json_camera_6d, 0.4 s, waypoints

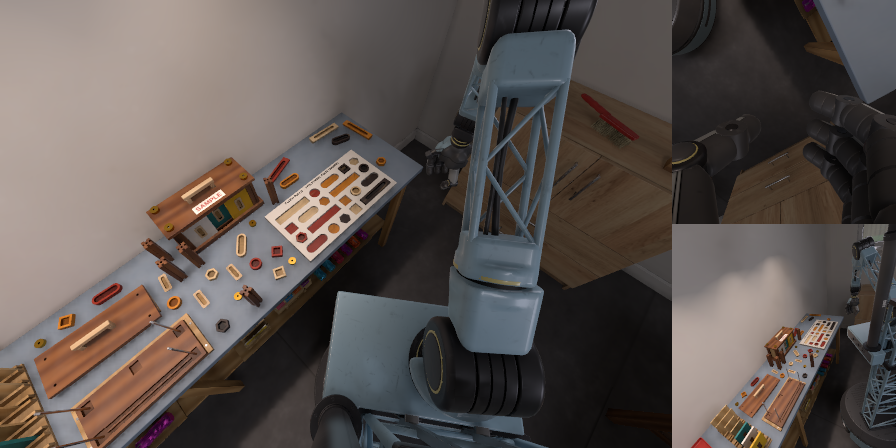R 392 -176 1055, 0 48 88, -15 -87 47, 46, tips 0 -36 176, 30 33 178, 0 34 178, -30 33 178. Base. Camera 1723, 0 -49 -87
{"arm": {"position": [0.392, -0.176, 1.055], "rotation": [-0.988, 0.132, -0.077, -0.153, -0.867, 0.473], "gripper": 0.046, "thumb": [0.000, -0.036, 0.176], "index": [0.030, 0.033, 0.178], "middle": [0.000, 0.034, 0.178], "ring": [-0.030, 0.033, 0.178]}, "base": [0.000, 0.000, 0.000]}

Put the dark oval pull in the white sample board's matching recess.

{"arm": {"position": [0.391, -0.176, 1.055], "rotation": [-0.988, 0.134, -0.074, -0.153, -0.867, 0.475], "gripper": 0.046, "thumb": [0.000, -0.036, 0.175], "index": [0.030, 0.033, 0.178], "middle": [0.000, 0.034, 0.178], "ring": [-0.030, 0.034, 0.178]}, "base": [0.063, 0.000, 0.001]}
